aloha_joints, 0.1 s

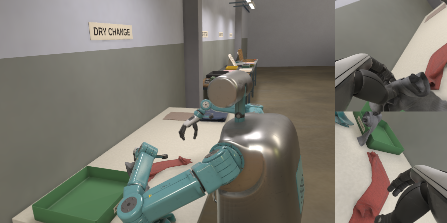R joints 65 80 -49 102 104 -61 -29, 498 -371 965, 5 5 -100, 70 71 7, 54, tips 15 12 125, 21 81 126, 4 81 126. L joints 66 40 -58 121 36 -59 39, 547 62 973, 33 -24 -91, -75 53 -41, 4, tips 14 -46 122, 22 -64 124, 5 -67 125. Torso joints 249. Base. Camera -170 957 1539, 50 -82 -26, -86 -51 -5
[1.160, 0.695, -1.008, 2.103, 0.629, -1.035, 0.677, 0.04, 0.014, -0.046, 0.122, 0.022, -0.064, 0.124, 0.005, -0.067, 0.125, 1.135, 1.389, -0.851, 1.784, 1.815, -1.061, -0.504, 0.56, 0.015, 0.012, 0.125, 0.021, 0.081, 0.126, 0.004, 0.081, 0.126, 0.249, 0.000, 0.000, 0.000]

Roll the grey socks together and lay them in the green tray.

[1.141, 0.750, -0.973, 2.084, 0.590, -1.044, 0.723, 0.00, 0.018, -0.068, 0.111, 0.021, -0.049, 0.119, 0.005, -0.059, 0.122, 1.135, 1.388, -0.851, 1.784, 1.813, -1.062, -0.503, 0.56, 0.015, 0.012, 0.125, 0.021, 0.082, 0.126, 0.004, 0.081, 0.126, 0.248, 0.000, 0.000, 0.000]
